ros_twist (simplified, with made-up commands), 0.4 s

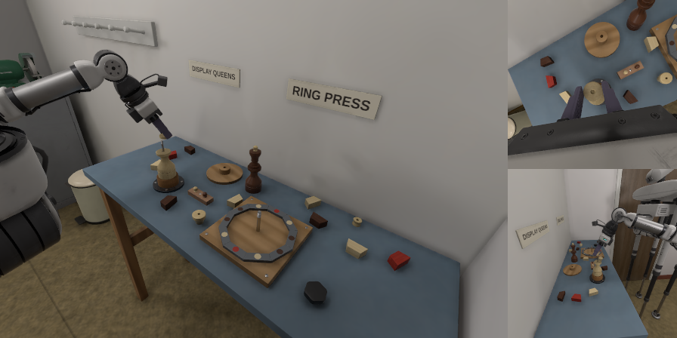R 696 186 193, 42 -20 -88, -43 -90 0, 34. Base. Camera 189 -365 498, 77 36 -52, 45 -89 5

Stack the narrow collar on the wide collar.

twist: {linear: {x: -0.023, y: 0.013, z: -0.015}, angular: {x: 0.00, y: 0.00, z: 0.00}}
gripper: {position: 0.024}
cmd_vel: {linear: {x: 0.000, y: 0.000}, angular: {z: 0.000}}
